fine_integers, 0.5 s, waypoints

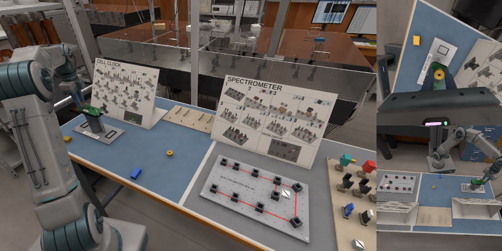R 538 303 155, 0 0 -100, 97 24 0, 24. Base. Camera -78 -333 595, 77 16 -62, 19 -98 -1
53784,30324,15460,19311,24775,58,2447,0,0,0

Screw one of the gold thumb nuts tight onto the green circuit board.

53763,30288,15338,29305,11438,-61,1720,-4,1,1
